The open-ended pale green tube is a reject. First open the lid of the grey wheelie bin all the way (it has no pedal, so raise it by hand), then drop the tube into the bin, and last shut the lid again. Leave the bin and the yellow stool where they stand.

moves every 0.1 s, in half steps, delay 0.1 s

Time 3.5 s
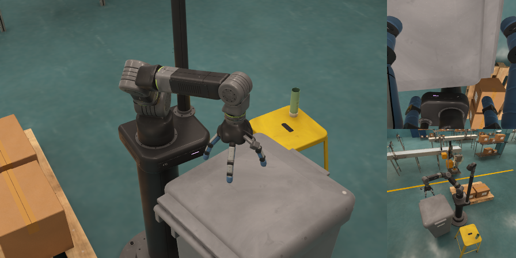C538 R522773556500600499402500522150t500414647i586500647m500586647r414500647e449733608

hold
R509506506498498501500t500506500i494500500m500494500r506500500
R523514514495496503500t500512500i489500500m500489500r511500500
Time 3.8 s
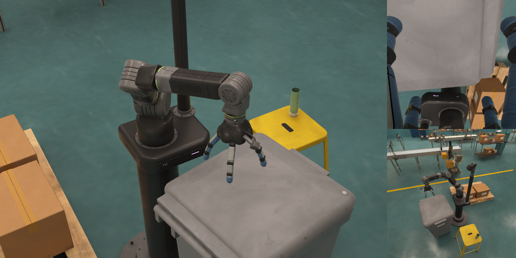C538 R522773556500600499402500522150t500414647i586500647m500586647r414500647e449733608

R544526529488492507500i489500500m500489500r511500500
R566534543481488510500t500509499i490500499m500490499r510500499
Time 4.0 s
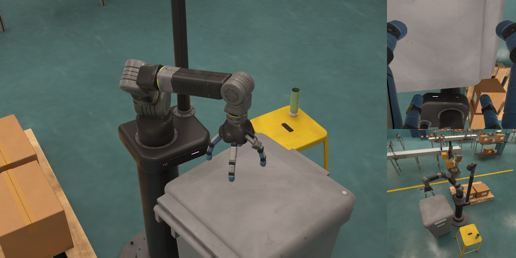C538 R524775557499600497402499520139t500423647i578500647m500578647r422500647e450733608

R584540561474484512500t500506500i489500500m500489500r511500500
R597540575471482511500t500505500i489500500m500489500r511500500
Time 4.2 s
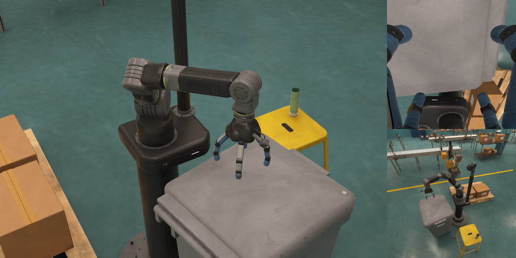C538 R529777560496600492401497517128t500428647i572500647m500572647r428500647e452732609

R603538585467480510500t500505500i488500500m500488500r512500500
R605534593465478510500t500507500i490500500m500490500r510500500
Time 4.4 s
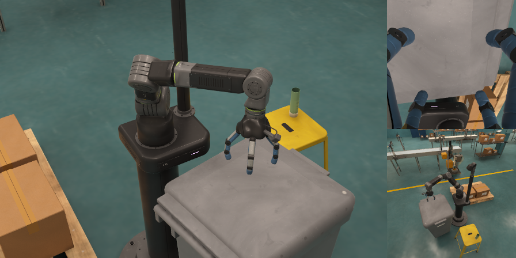C538 R537781566493598483401495512118t500431647i565500647m500565647r435500647e456731610

R604530597463476508500t500508500i496500500m500496500r504500500
R601526601463476508500t500508500i497500500m500497500r503500500
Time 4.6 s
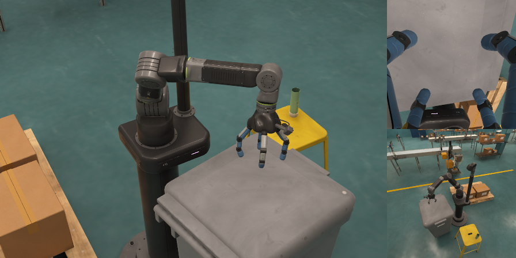C538 R545783573491596473400493507108t500435647i559500647m500559647r441500647e461729613

R601524603462476505500t500500501i494500500m500494500r506500500
R598524604462476505500t500512500i475500497m500475497r525500497
